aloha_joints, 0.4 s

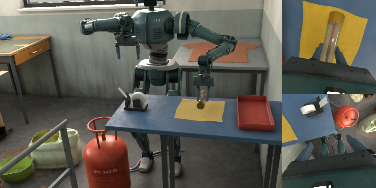R joints 100 20 -83 99 -79 99 -100, 416 -31 267, 0 0 -100, 0 -100 0, 110. L joints 38 69 -45 99 66 -74 26, 474 410 63, 26 0 -97, 2 -100 0, 39. Torso joints 437. Base. Camera 1977 624 769, -86 -33 -40, -33 94 -7
[0.657, 1.197, -0.780, 1.732, 1.156, -1.296, 0.452, 0.35, 1.739, 0.357, -1.444, 1.722, -1.385, 1.728, -1.752, 1.00, 0.437, 0.000, 0.000, 0.000]

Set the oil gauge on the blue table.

[0.643, 1.178, -0.790, 1.705, 1.137, -1.271, 0.443, 0.26, 1.739, 0.356, -1.445, 1.721, -1.385, 1.728, -1.752, 1.00, 0.437, 0.000, 0.000, 0.000]
